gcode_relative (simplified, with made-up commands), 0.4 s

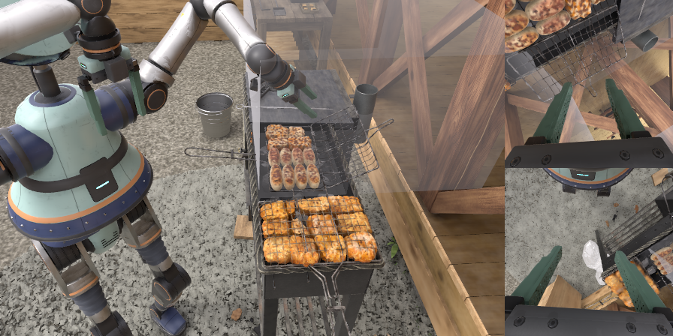R 283 30 1325, 0 0 -100, 0 100 0, 80. L 422 507 1192, 27 64 -72, -56 71 43, 50. Camera 897 -269 1744, -50 56 -66, 75 66 0

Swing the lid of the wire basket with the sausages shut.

T2 G91 G1 X74.9 Y68.9 Z-28.9 A10.5 B-9.7 C8.1 S42.0
